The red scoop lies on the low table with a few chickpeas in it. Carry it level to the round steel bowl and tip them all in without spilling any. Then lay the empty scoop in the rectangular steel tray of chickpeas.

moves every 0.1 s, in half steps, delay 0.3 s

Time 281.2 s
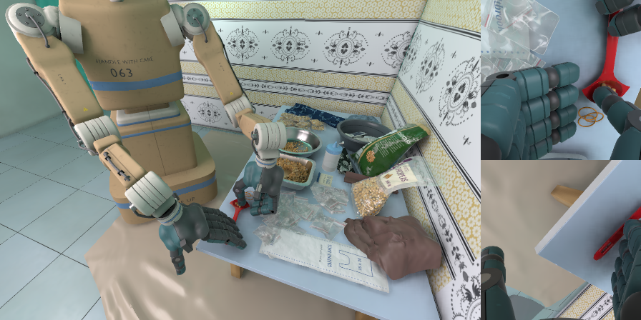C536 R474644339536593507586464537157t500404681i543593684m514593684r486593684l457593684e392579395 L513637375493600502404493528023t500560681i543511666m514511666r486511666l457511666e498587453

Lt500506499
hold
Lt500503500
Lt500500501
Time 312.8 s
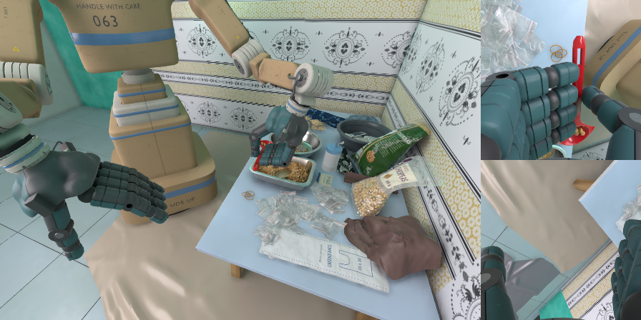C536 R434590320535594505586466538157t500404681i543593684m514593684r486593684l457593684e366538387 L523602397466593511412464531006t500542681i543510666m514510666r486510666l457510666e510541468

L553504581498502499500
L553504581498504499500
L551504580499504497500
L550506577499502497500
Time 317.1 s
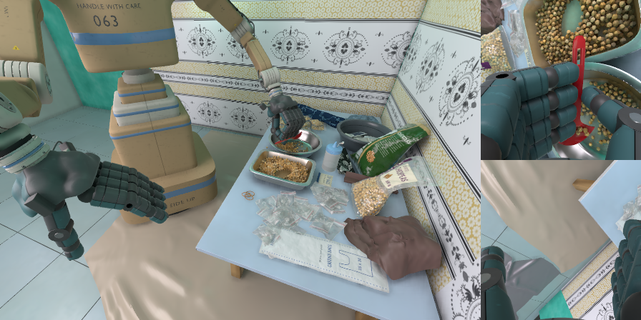C536 R434590320535594505586466538157t500404681i543593684m514593684r486593684l457593684e366538386 L552616454533572439443567547006t500542681i543510666m514510666r486510666l457510666e499526559

L491484511475498498500
L492488509478496498500
L499486513473490497500
L501484517469488497500
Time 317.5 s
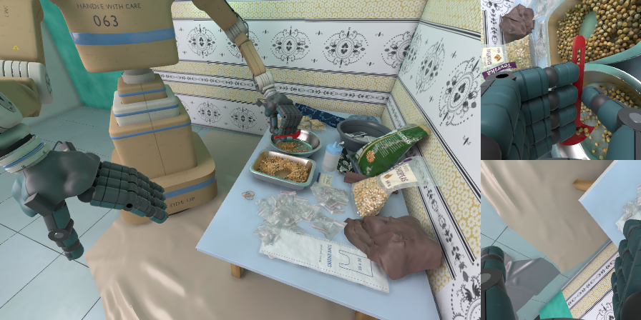C536 R434590320535594505586466538157t500404681i543593684m514593684r486593684l457593684e367538386 L551613456537555425445578530006t500542681i543510666m514510666r486510666l457510666e492527564

L500486519467486496500
L498486518466486497500
L499488516466486497500
L499490516467486496500
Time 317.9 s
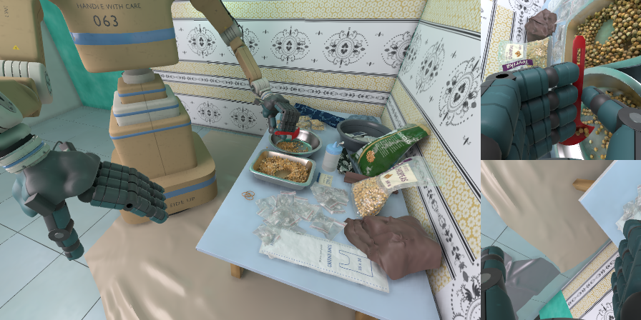C536 R434590320535594505586466538157t500404681i543593684m514593684r486593684l457593684e367538386 L551610460544537418446583508006t500542681i543510666m514510666r486510666l457510666e484531565

L496490517467486493500
L495490518467486493500
L495490516468486491500
L493492515468486487500
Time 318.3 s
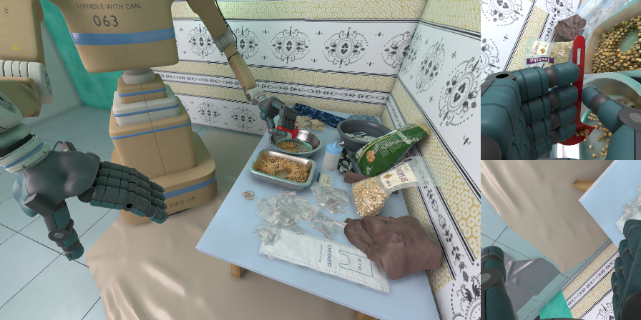C536 R434590320535594505586466538157t500404681i543593684m514593684r486593684l457593684e367538386 L551608463554514417449584481006t500542681i543510666m514510666r486510666l457510666e476539561

L489492514471486482500
L485490512473488478500
L483488508476488478500
L483488504481488478500
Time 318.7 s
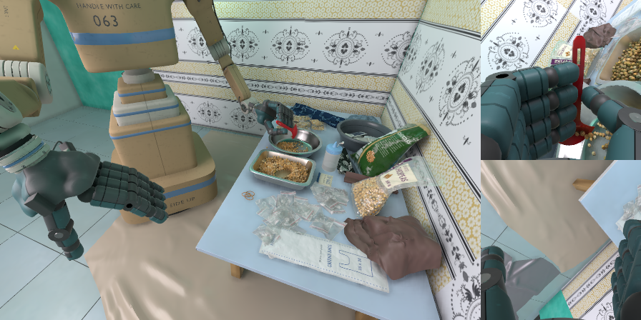C536 R434590320535594505586466538157t500404681i543593684m514593684r486593684l457593684e367538386 L549607467562490422459581457006t500542681i543510666m514510666r486510666l457510666e470548553

L485488502486490481500
L487488501489492484500
L492490502491494487500
L494492501495496492500
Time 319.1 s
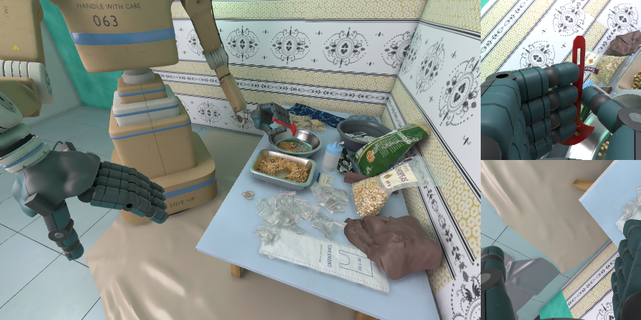C536 R434590320535594505586466538157t500404681i543593684m514593684r486593684l457593684e367538386 L546605468565469430476579443006t500542681i543510666m514510666r486510666l457510666e468555543

L496494500
hold
hold
hold
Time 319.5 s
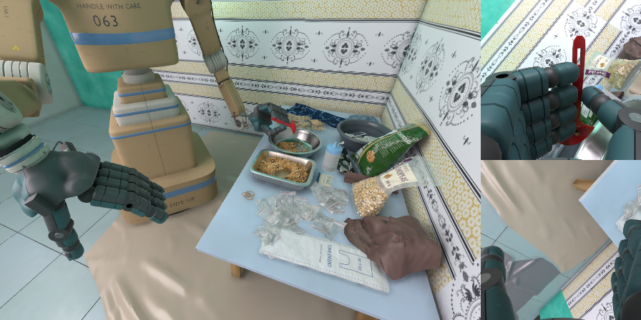C536 R434590320535594505586466538157t500404681i543593684m514593684r486593684l457593684e367538386 L545603468565463433483578439006t500542681i543510666m514510666r486510666l457510666e468557539

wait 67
L502498501501502503500
L504500500503504507500
L510502499509506513500
L515506498516510520500
L519506496523514527500
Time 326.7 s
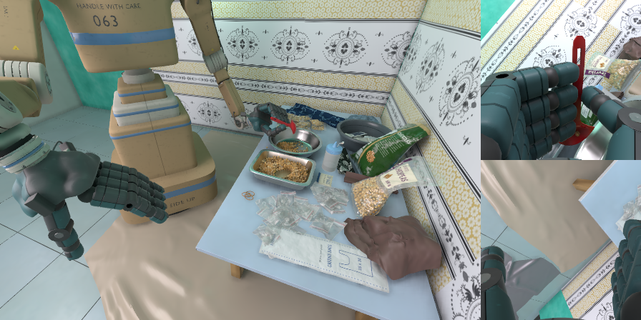C536 R434590320535594505586466538157t500404681i543593684m514593684r486593684l457593684e367538386 L545604468565464433481578440006t500542681i543510666m514510666r486510666l457510666e468556540

L520504491531516529500
L515502484540518526500
L508502477548522521500
L501504472552524514500
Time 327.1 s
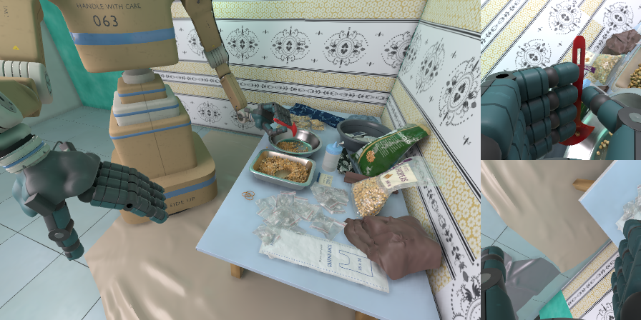C536 R434590320535594505586466538157t500404681i543593684m514593684r486593684l457593684e367538386 L549606467563484424463580453006t500542681i543510666m514510666r486510666l457510666e470548552

L497504472554524508500
L497506472553524506500
L497510472554522504500
L499516471556518505500
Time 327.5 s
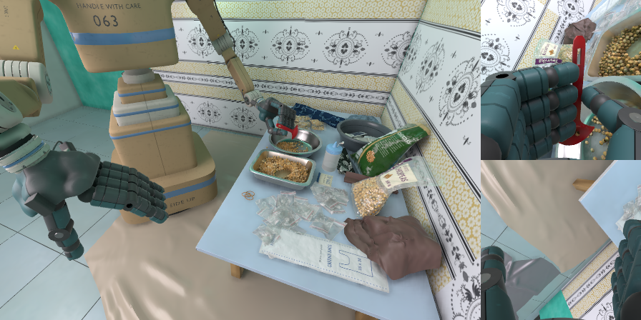C536 R434590320535594505586466538157t500404681i543593684m514593684r486593684l457593684e367538386 L551608462550521416447584490006t500542681i543510666m514510666r486510666l457510666e480535564

L504518472557512508500
L509516475556504512500
L513516480555498518500
L520518484553490524500
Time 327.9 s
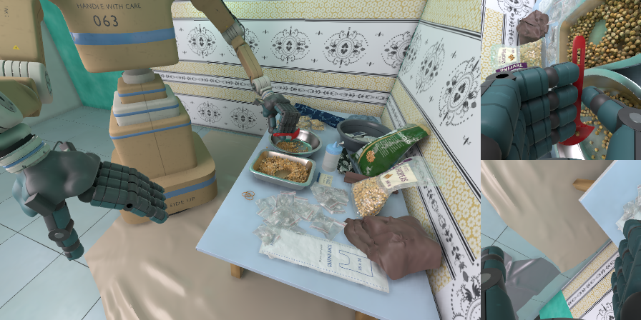C536 R434590320534594505586466538157t500404681i543593684m514593684r486593684l457593684e367538386 L551613455537556426445577532006t500542681i543510666m514510666r486510666l457510666e494527562

L523518486550484529500
L521514490545480533500
L520508491540478537500
L519496493538476541500
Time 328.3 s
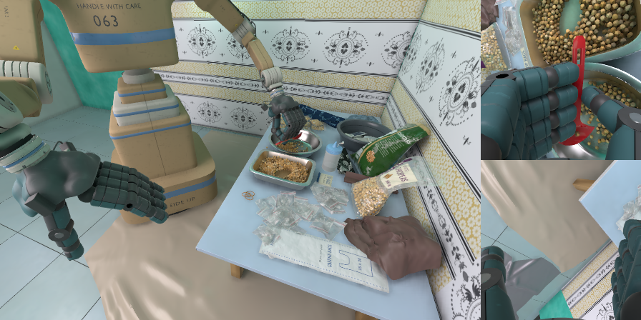C536 R434590320534594505586466538157t500404681i543593684m514593684r486593684l457593684e367538386 L554618451528585455434551555006t500542681i543510666m514510666r486510666l457510666e507529549

L515482495537478543500
L510462495536480544500
L503446492531480544500
L482438472526484538500
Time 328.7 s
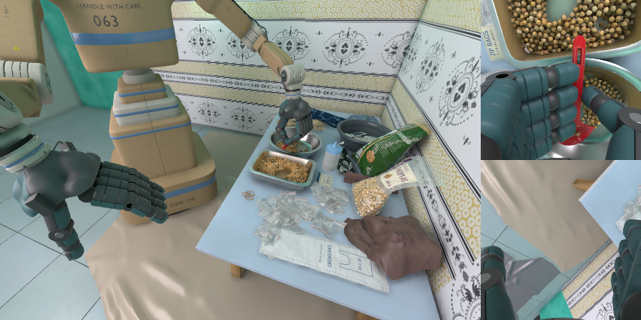C536 R434590320534594505586466538157t500404681i543593684m514593684r486593684l457593684e366538386 L558620450506599486416512553006t500542681i543510666m514510666r486510666l457510666e518533528

L461442449520488532500
L446462428513490520500
L440482419506494509500
L438492418502496504500
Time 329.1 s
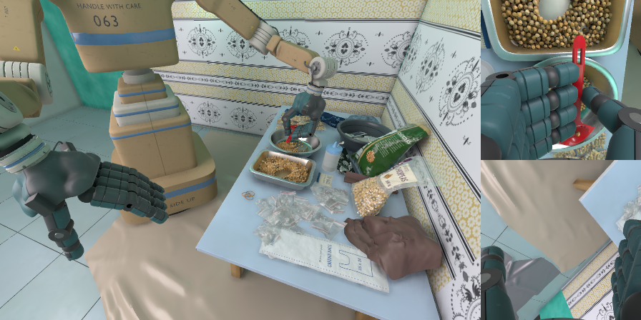C536 R434590320534594505586466538157t500404681i543593684m514593684r486593684l457593684e366538386 L556609446476597506412476541006t500542681i543510666m514510666r486510666l457510666e524532507

L441492417503496502500
L441494417503496502500
L439494416501496503500
L440492419501496503500
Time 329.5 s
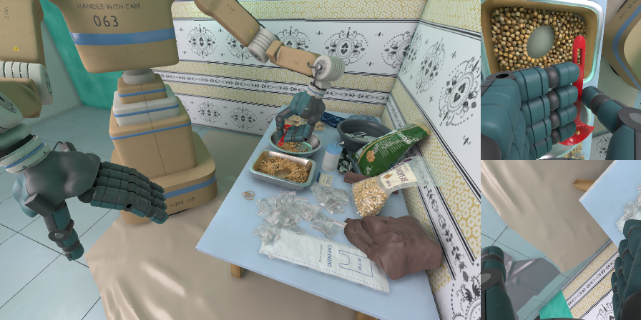C536 R434590320534594505586466538157t500404681i543593684m514593684r486593684l457593684e366538386 L544605429469595509412468535006t500542681i543510666m514510666r486510666l457510666e520538491

L441490417501496503500
L441492417502496501500
L442492420502496501500
L442492420501496503500
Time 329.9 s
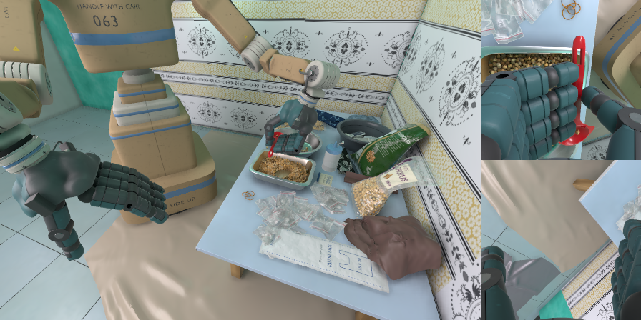C536 R434590320534594505586466538157t500404681i543593684m514593684r486593684l457593684e366538387 L531605410467594510412465532006t500542681i543510666m514510666r486510666l457510666e513541475

L443492418501496503500
L441492417502496501500
L443490418500496500500
L446490425500496500500
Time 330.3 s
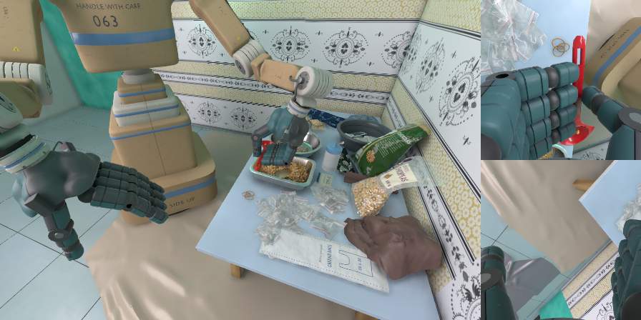C536 R434590320534594505586466538157t500404681i543593684m514593684r486593684l457593684e366538387 L519604392464593511412463529006t500542681i543510666m514510666r486510666l457510666e505540458

L450490433502496501500
L457492444
L468492458
L478494474497498501500
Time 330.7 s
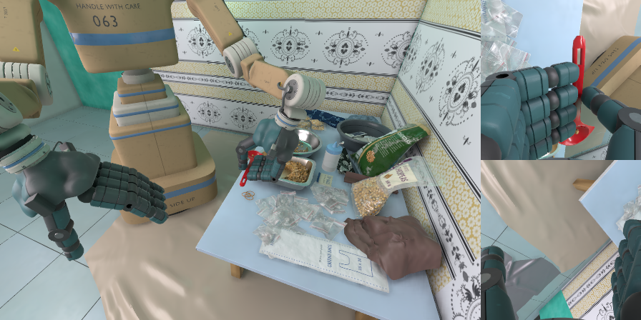C536 R434590320535594505586466538157t500404681i543593684m514593684r486593684l457593684e366538387 L507603375463592512411461526006t500542681i543510666m514510666r486510666l457510666e497534442

L488494485
L493494496
L496494500
hold
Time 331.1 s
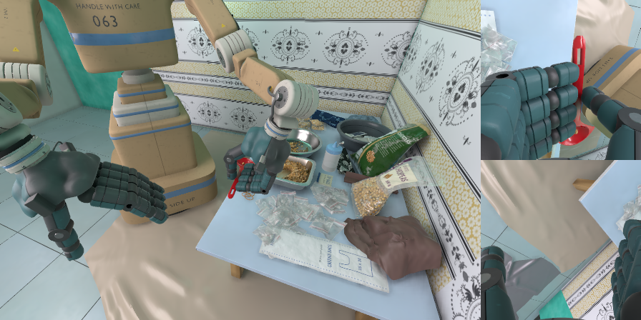C536 R434590320535594505586466538157t500404681i543593684m514593684r486593684l457593684e366538387 L501602366462592512412460525006t500542681i543510666m514510666r486510666l457510666e494529435

L497494505500500500500
hold
L498494503
hold
